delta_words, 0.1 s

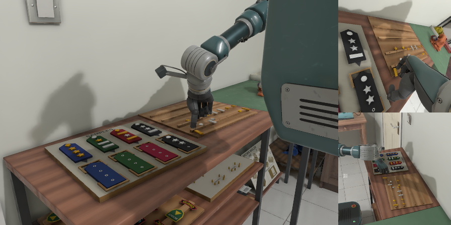R 74 277 734, -2 100 -9, 16 9 98, 33, tips 15 14 109, 16 80 110, 6 44 74, -10 40 66, -21 39 60. Base. Camera 1175, 0 30 95, 100 1 0

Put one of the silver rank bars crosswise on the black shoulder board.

R right 15 away 23 tipaway 1 ccw 10 open 1t500500500i500501500m500500500r500500500l500500500 B500500500
